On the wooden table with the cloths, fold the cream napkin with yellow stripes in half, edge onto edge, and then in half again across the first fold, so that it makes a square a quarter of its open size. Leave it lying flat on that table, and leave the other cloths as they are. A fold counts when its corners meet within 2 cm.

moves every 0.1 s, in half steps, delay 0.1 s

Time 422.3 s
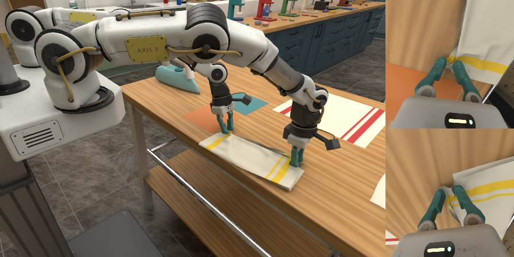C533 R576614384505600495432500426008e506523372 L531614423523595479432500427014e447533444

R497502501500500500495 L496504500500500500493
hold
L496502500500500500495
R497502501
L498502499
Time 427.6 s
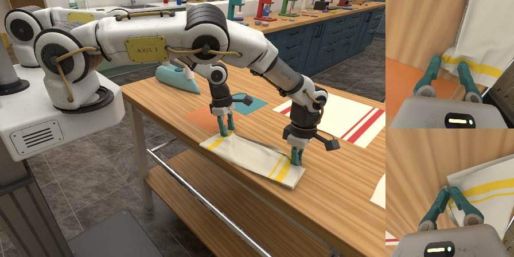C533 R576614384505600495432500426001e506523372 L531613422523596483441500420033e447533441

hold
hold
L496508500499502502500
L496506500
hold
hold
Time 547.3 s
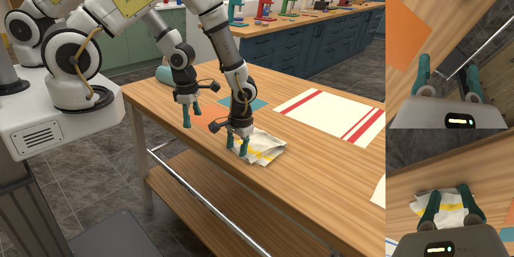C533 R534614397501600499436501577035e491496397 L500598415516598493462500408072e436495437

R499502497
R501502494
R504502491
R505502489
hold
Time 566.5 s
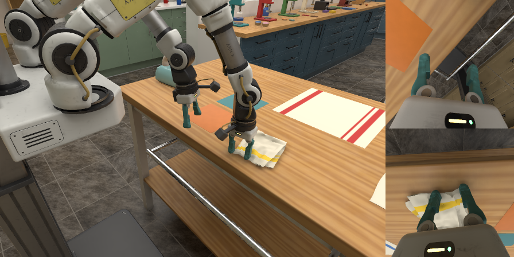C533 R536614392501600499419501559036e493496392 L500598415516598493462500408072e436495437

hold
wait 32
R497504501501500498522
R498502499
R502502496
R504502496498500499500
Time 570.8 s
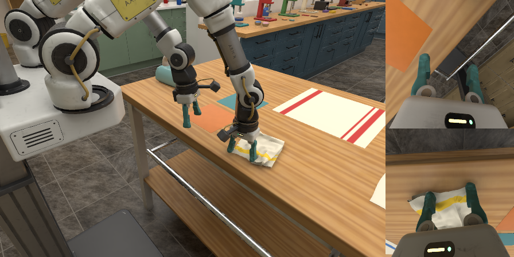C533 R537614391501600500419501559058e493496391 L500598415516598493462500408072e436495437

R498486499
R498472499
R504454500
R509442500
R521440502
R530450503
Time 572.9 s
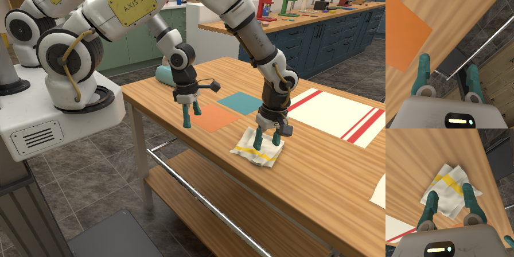C533 R555603388500600500411500454047e497498379 L501598415516598493462500408072e436495437

R522504491501432498500
R519504494500430500500
R513504495500436500500
R505500498501458498500
R500498500
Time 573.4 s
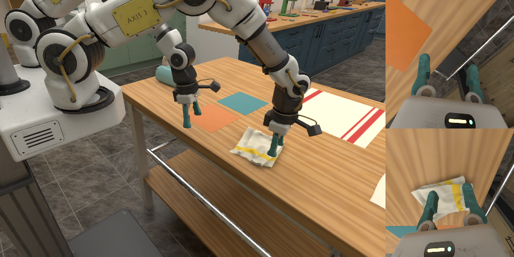C533 R560604386500600500448500415047e500503374 L501598415516598493462500408072e436495437

hold
hold
R496502500
R495518502500498500500
R494536504500496500500
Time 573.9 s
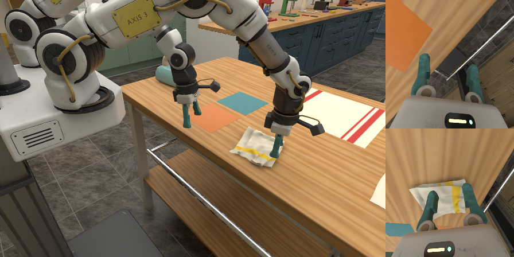C533 R560605386500600501454501411047e500503373 L500598415516598493462500408072e436495437

R495542502
R496536500
R496526500
R497518501
R496510498
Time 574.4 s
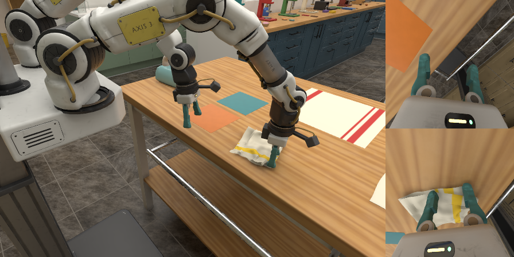C533 R560614387500600501456501410047e502509374 L500598415516598493462500408072e436495437

hold
R496508498
R496506498
hold
hold
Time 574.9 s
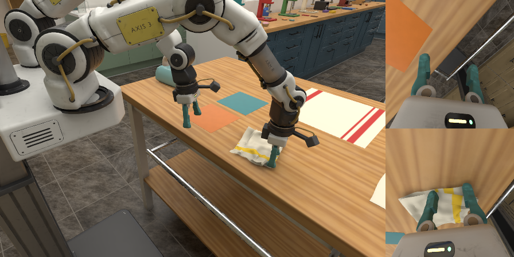C533 R560614387500600501456501410047e503509374 L500598415516598493462500408072e436495437

R497506501500500500520
R498504504
R499504506
R500502509
R501500507
R499500506
R498502504
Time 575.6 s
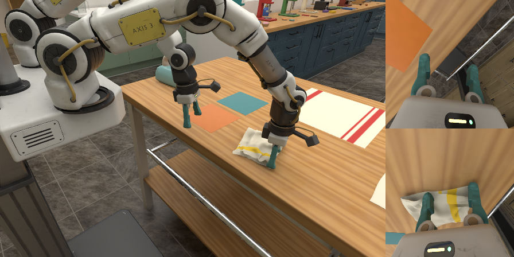C533 R561614388500600501456501410067e503510375 L501598415516598493462500408072e436495437

hold
hold
R497498501
R497494501
R497488501
R496480500
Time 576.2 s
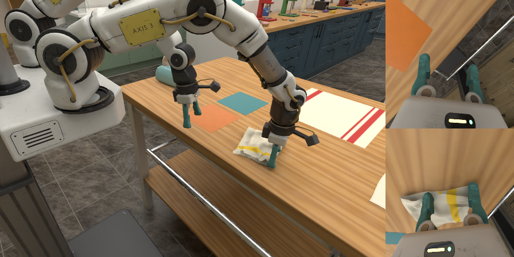C533 R561614388500600501456501410067e503510375 L501598415516598493462500408072e436495437

R494472499500504500500
R493464501500528500500
R491460500500554500500
R486458502500568500500
R481458502500570500500
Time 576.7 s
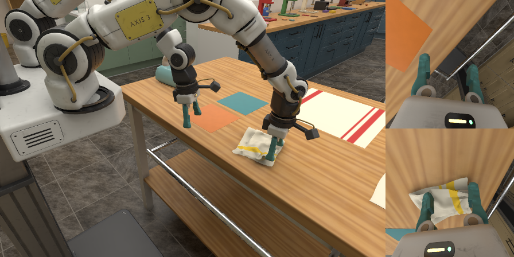C533 R560606388500600501435501424067e499502376 L500598415516598493462500408072e436495437

R477462502500570500500
R470466501499570502500
R465472503499572502500
R461480503500572500500
R465488503500570500500
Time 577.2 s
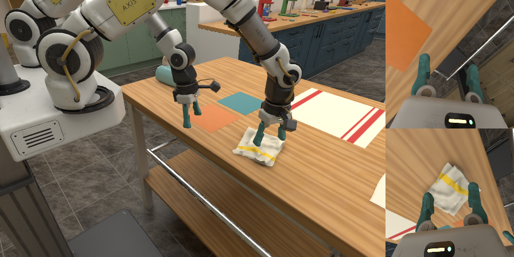C533 R553598389501600500403501477067e493493381 L500598415516598493462500408072e436495437

R470492501499564502500
R482496500499542502500
hold
R497498501500502500500
hold
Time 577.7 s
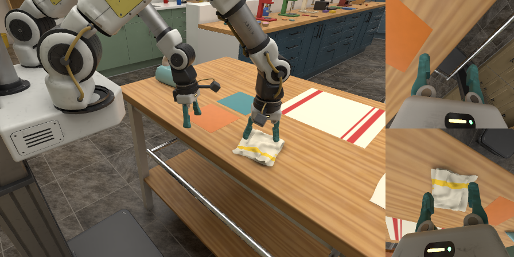C533 R548597389500600500401500515067e491491383 L500598415516598493462500408072e436495437

R495498502500502500461
R478502509500512500500
R458510517500524500500
R446522523502530501500
R444534523501532503500
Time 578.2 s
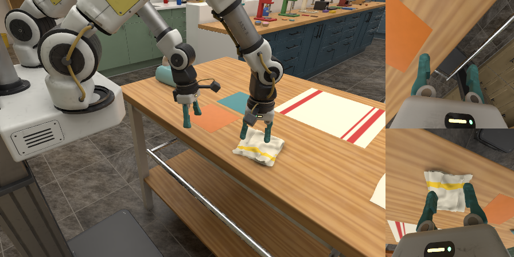C533 R543599391500600500403500526038e490489385 L501598415516598493462500408072e436495437

R460540518501532503500
R478536509501530503500
R490522502502520501500
R496506500500508500500
hold
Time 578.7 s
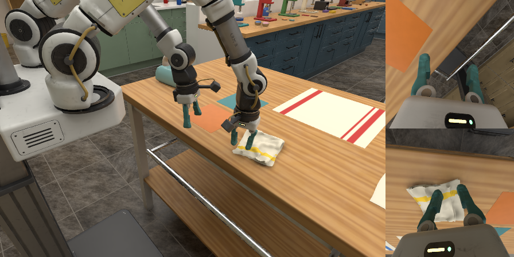C533 R537607394499600501412498548028e491491389 L501598415516598493462500408072e436495437

hold
R497500501
R500516500
R500532500
R497534501
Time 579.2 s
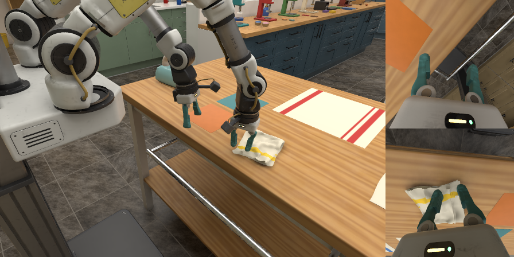C533 R537609394498600501412498547028e491492389 L500598415516598493462500408072e436495437

R497524501
R496512500
R498504499
hold
hold
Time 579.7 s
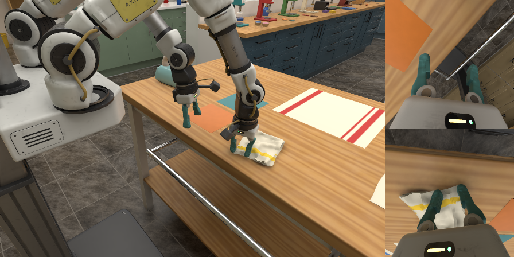C533 R537614394499600501412499547028e494496389 L500598415516598493462500408072e436495437

R496502500
hold
hold
hold
R496502498500500500500
R496502498498500499500
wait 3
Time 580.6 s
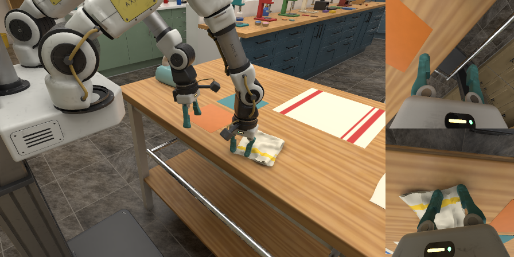C533 R537614394500600500412500547028e494496390 L500598415516598493462500408072e436495437

R496500500500500500500
hold
hold
R497500501500500500500
hold
R496502498499500497500
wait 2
R497502501
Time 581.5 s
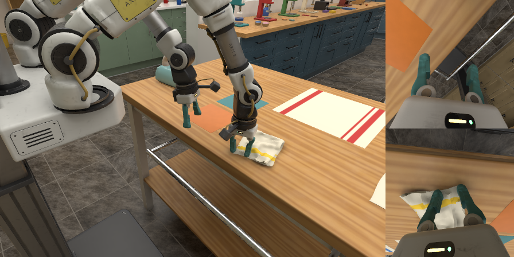C533 R537614394501600500412501547028e493496390 L500598415516598493462500408072e436495437

hold
R497502501500500500490
R498500499500500500490
R501500498500500500490
R504502497
R504500497500500500490
R501500498500500500496
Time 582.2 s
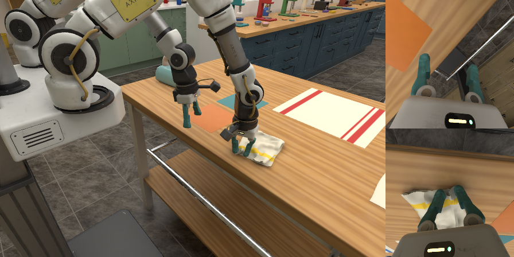C533 R538614394501600500412501548013e494496390 L500598415516598493462500408072e436495437

hold
hold
hold
R498500499
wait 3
R497486501
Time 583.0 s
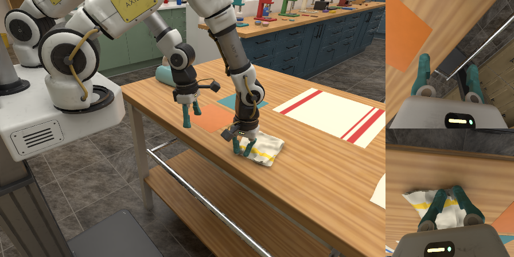C533 R538614394501600500412501548013e494496390 L500598415516598493462500408072e436495437

R498470499
R502452496
R508442493
R520442487
R530448479
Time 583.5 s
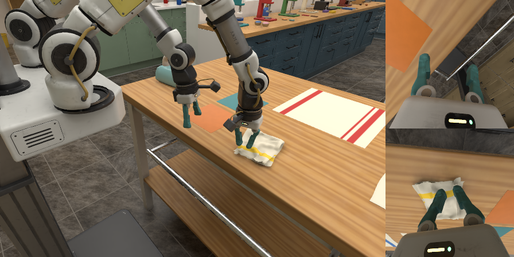C533 R539604393501600500412501548013e490491389 L500598415516598493462500408072e436495437

R537462474
R538474472
R523486480
hold
hold
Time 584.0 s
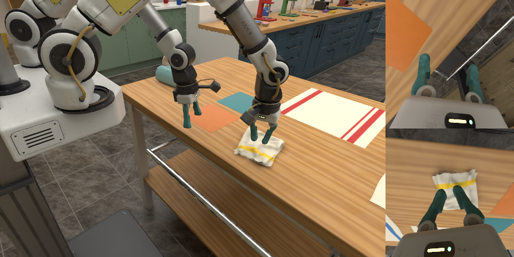C533 R548597387501600500412501548013e490490385 L501598415516598493462500408072e436495437

hold
R501472494498492499540 L490472506
R505446485500484500540 L482444513
R513430464500482500540 L463426531
R520430445500482500540 L446422547
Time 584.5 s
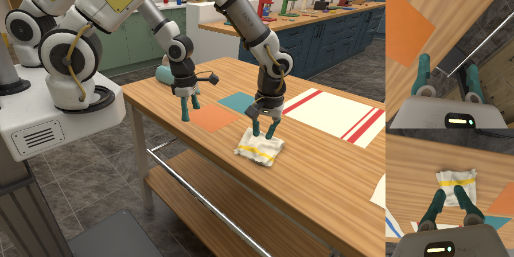C533 R549589384501600500408501540037e488486382 L497589418516598493462500408072e431488439

R528436429500482500535 L434428561
R532448427500482500500 L430438566
R531462433500482500500 L435452559
R523474444499482502500 L446466549
R512484468 L468482529
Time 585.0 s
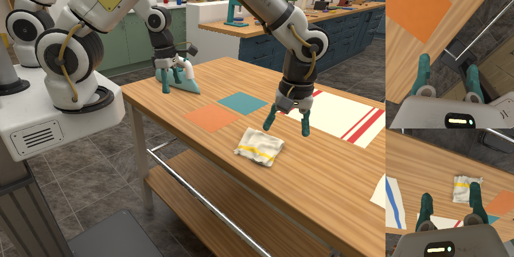C533 R556577368501600500403501526072e488485375 L483576431517598493462500408072e416475445

hold
L495498502
hold
hold
hold
R498498499
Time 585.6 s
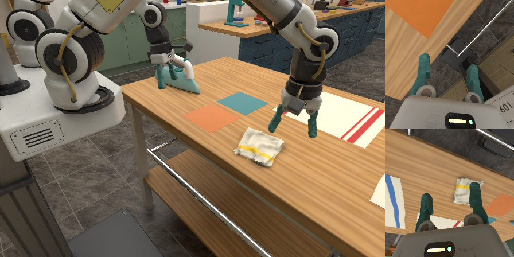C533 R558576366500600500403500523072e488486373 L480574434516598493462500408072e412473446

hold
hold
hold
hold
hold
hold
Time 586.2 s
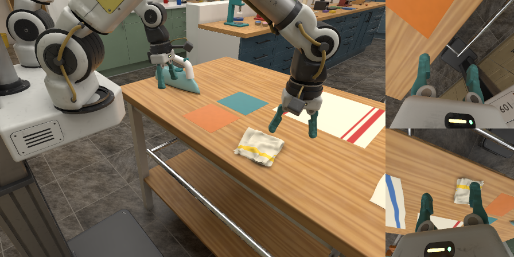C533 R558576366500600500403500523072e489486373 L480574434516598493462500408072e412473446

hold
hold
hold
hold
hold
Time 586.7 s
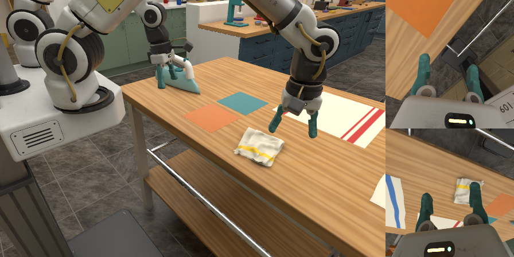C533 R558576366500600500403500523072e489486373 L480574434516598493462500408072e412473446

done
